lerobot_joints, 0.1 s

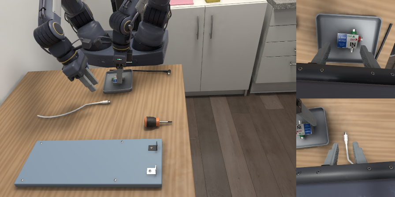R joints -30 53 -18 66 21 68 89, 555 38 93, -8 40 -91, 98 18 0, 32. L joints -4 28 15 112 -24 44 -45, 414 93 43, 4 -18 -98, -98 -18 0, 68. Torso joints 398. Camera 1201 401 582, -75 -19 -63, -17 98 -9
{"right_j1.pos": -29.6, "right_j2.pos": 52.6, "right_j3.pos": -18.5, "right_j4.pos": 65.5, "right_j5.pos": 20.7, "right_j6.pos": 67.9, "right_j7.pos": 89.2, "right_grip.pos": 29, "left_j1.pos": -4.0, "left_j2.pos": 27.6, "left_j3.pos": 14.6, "left_j4.pos": 112.3, "left_j5.pos": -24.2, "left_j6.pos": 44.1, "left_j7.pos": -44.9, "left_grip.pos": 62, "t1.pos": 397.9}

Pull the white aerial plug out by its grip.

{"right_j1.pos": -29.6, "right_j2.pos": 52.6, "right_j3.pos": -18.5, "right_j4.pos": 65.5, "right_j5.pos": 20.7, "right_j6.pos": 67.9, "right_j7.pos": 89.2, "right_grip.pos": 29, "left_j1.pos": -3.7, "left_j2.pos": 22.0, "left_j3.pos": 17.0, "left_j4.pos": 109.3, "left_j5.pos": -20.5, "left_j6.pos": 52.5, "left_j7.pos": -47.3, "left_grip.pos": 62, "t1.pos": 397.9}
